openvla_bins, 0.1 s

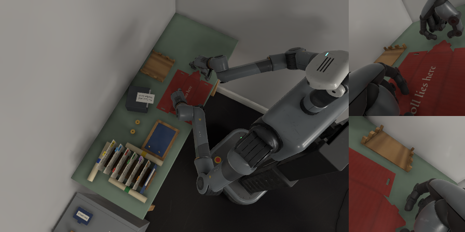R 137 -255 1602, 2 30 96, -75 -63 21, 17, tips 17 23 108, 26 69 108, 6 44 75, -13 40 67. L 38 -84 1553, 9 16 98, 39 90 -18, 17, tips 17 -23 107, 26 -69 109, 6 -43 75, -13 -40 67. Base. Camera 2267, -1 -30 -95

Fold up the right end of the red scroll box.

128 129 131 128 128 128 46 128 128 128 128 128 128 128 128 128 128 128 128 127 129 132 128 128 128 44 128 128 128 128 128 128 128 128 128 128 128 128 128 128 128
